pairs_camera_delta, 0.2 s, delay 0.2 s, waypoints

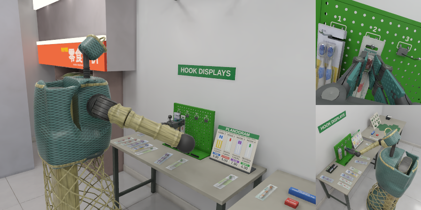R 205 147 1999, 74 -16 66, 68 18 -71, 15. Base. Camera 798, 2 -98 -21

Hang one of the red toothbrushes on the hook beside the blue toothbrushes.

position x=+24 y=-1 z=+22 rotation rx=-0.4 ry=-0.1 rz=+0.4 grip=-3 | base forward=+0 left=+0 turn_left=+0.0
